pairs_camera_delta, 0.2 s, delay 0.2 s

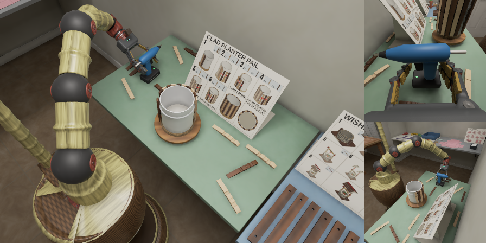R -162 -278 1286, 70 71 13, -60 67 -44, 80. Base. Camera 1001, 0 -55 -83

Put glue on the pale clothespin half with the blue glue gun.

position x=+0 y=+0 z=+0 rotation rx=-0.1 ry=+0.0 rz=+0.0 grip=-18
